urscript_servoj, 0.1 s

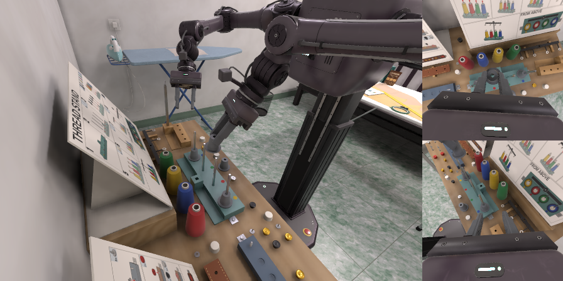R joints 64 71 -71 110 -50 9 64, 513 -190 196, 31 59 -74, 89 -46 0, 43. L joints 100 35 -101 114 -67 -24 148, 526 60 226, 51 -14 -85, -30 -95 -3, 25. Torso joints 772. Base. Camera 766 429 539, -42 -69 -60, -88 48 7
servoj([1.1213, 1.2444, -1.2432, 1.9125, -0.8663, 0.1638, 1.1131]) # right
rq_move(155) # right
servoj([1.7402, 0.6067, -1.7557, 1.9825, -1.1708, -0.4105, 2.5832]) # left
rq_move(197) # left
set_torso([0.772])
set_base([0.000, 0.000, 0.0000])

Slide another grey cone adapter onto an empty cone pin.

servoj([1.1226, 1.2441, -1.2424, 1.9138, -0.8676, 0.1633, 1.1148]) # right
servoj([1.7147, 0.5959, -1.7707, 1.9818, -1.1541, -0.4420, 2.6362]) # left
rq_move(220) # left
set_base([0.000, 0.000, 0.0001])
